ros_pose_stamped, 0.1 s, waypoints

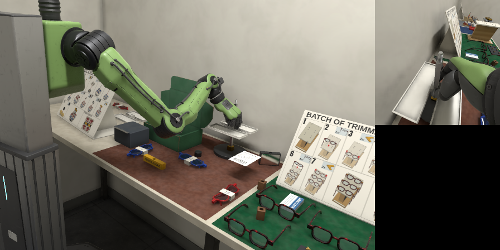R 557 -484 136, 45 1 -89, -20 -97 -11, 11, tips 14 28 124, 15 64 125, 6 45 63, -10 43 56. Base. Camera -652 -905 578, 83 44 -34, 49 -87 7
pose: {position: {x: 0.5568, y: -0.4842, z: 0.1364}, orientation: {x: -0.966, y: 0.113, z: -0.230, w: 0.030}}
gripper: {position: 0.0110}
thumb: {thumb_x: 0.0143, thumb_y: 0.0282, thumb_z: 0.1241}
index: {index_x: 0.0151, index_y: 0.0638, index_z: 0.1249}
middle: {middle_x: 0.0063, middle_y: 0.0446, middle_z: 0.0626}
ring: {ring_x: -0.0099, ring_y: 0.0434, ring_z: 0.0558}
base: {forward: 0.0000, left: 0.0000, turn_left: 0.000}

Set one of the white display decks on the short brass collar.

pose: {position: {x: 0.5569, y: -0.4840, z: 0.0968}, orientation: {x: -0.966, y: 0.113, z: -0.230, w: 0.029}}
gripper: {position: 0.0000}
thumb: {thumb_x: 0.0161, thumb_y: 0.0466, thumb_z: 0.1188}
index: {index_x: 0.0180, index_y: 0.0456, index_z: 0.1191}
middle: {middle_x: 0.0063, middle_y: 0.0447, middle_z: 0.0626}
ring: {ring_x: -0.0099, ring_y: 0.0425, ring_z: 0.0558}
